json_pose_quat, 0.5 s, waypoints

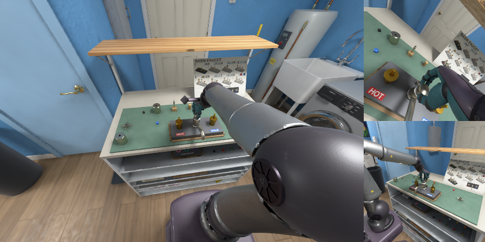R 487 1 131, 0 0 -100, 100 3 0, 25, tips 15 28 123, 24 67 125, 6 69 125, -10 41 57, -22 41 51. Base. Head -7 46. Camera 21 144 580, 69 -9 -72, -13 -99 0
{"arm": {"position": [0.487, 0.001, 0.131], "rotation": [0.002, -0.697, -0.717, 0.001], "gripper": 0.025, "thumb": [0.015, 0.028, 0.123], "index": [0.024, 0.067, 0.125], "middle": [0.006, 0.069, 0.125], "ring": [-0.010, 0.041, 0.057], "little": [-0.022, 0.041, 0.051]}, "base": [0.000, 0.000, 0.000], "head": [-0.130, 0.800]}

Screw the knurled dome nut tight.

{"arm": {"position": [0.488, 0.001, 0.131], "rotation": [0.002, -0.908, -0.419, 0.000], "gripper": 0.010, "thumb": [0.019, 0.062, 0.109], "index": [0.021, 0.049, 0.119], "middle": [0.005, 0.051, 0.117], "ring": [-0.010, 0.043, 0.056], "little": [-0.022, 0.042, 0.051]}}
